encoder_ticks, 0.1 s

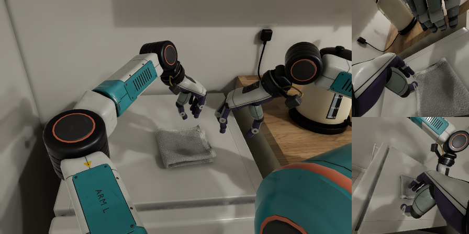R joints 109 36 -83 100 102 -64 -1, 534 0 157, 0 0 -100, 39 92 0, 50, tips 15 15 122, 21 80 123, 4 80 123, -13 80 120, -28 82 106. L joints 107 29 -91 64 115 -67 -41, 678 92 107, 4 5 -100, -32 95 4, 21, tips 15 -30 121, 21 -65 123, 4 -67 123, -12 -68 120, -27 -70 108. Torso joints 275. Camera -15 226 603, 80 -11 -58, -11 -99 3
3293,2457,1103,3190,3207,1316,2036,50,15,15,122,21,80,123,4,80,123,-13,80,120,-28,82,106,3267,2384,1012,2773,3357,1284,1583,21,15,-30,121,21,-65,123,4,-67,123,-12,-68,120,-27,-70,108,275

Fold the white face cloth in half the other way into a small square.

3294,2456,1104,3190,3208,1316,2036,50,15,15,122,21,80,123,4,80,123,-13,81,120,-28,82,107,3231,2308,1017,2669,3366,1277,1485,24,15,-28,122,21,-67,123,4,-67,122,-12,-68,120,-27,-70,107,275
